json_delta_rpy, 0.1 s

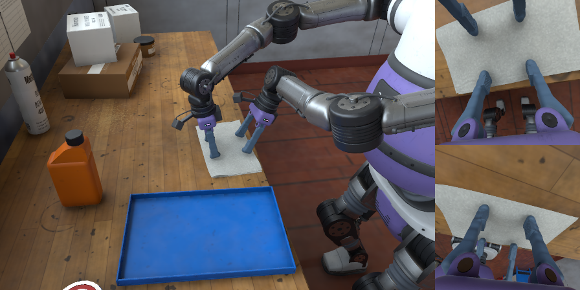R 603 -105 20, -18 -1 -98, 5 -100 0, 68. L 504 -110 21, 44 2 -90, 6 -100 0, 68. Camera 709 722 645, -12 -79 -60, -99 15 0

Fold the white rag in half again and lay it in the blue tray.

{"right": {"position": {"x": 0.0, "y": 0.2, "z": -0.8}}, "left": {"position": {"x": 0.0, "y": -0.1, "z": -0.8}}}
